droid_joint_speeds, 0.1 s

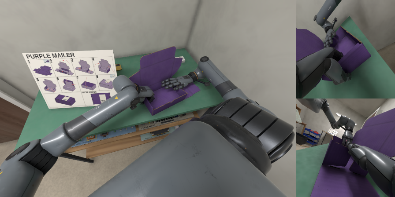R joints -12 52 18 81 123 -97 -82, 368 -430 2, 1 56 -83, 37 77 53, 27, tips 56 104 74, 33 142 97, 6 153 102, -22 145 95. L joints 55 11 -71 97 55 -59 -10, 405 -230 25, 11 -1 -99, 12 99 0, 28, tips 17 -27 123, 26 -72 124, 6 -71 124, -15 -69 121. Torso joints 664. Base. Head -35 55. Camera 106 -39 558, 47 -33 -82, -57 -82 0

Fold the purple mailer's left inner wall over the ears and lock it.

[-0.01, 0.00, 0.00, 0.01, 0.00, 0.01, 0.00, 0.70, 0.017, -0.001, -0.005, 0.000, 0.000, 0.000, 0.000, 0.000, 0.000, 0.002, -0.003, 0.011, -0.16, 0.12, 0.05, 0.14, -0.07, 0.22, -0.05, 0.80, 0.000, -0.011, -0.010, -0.010, -0.001, -0.009, 0.000, 0.010, 0.000, 0.000, 0.000, 0.000, 0.000, 0.000, 0.000, 0.00, 0.00, 0.00]
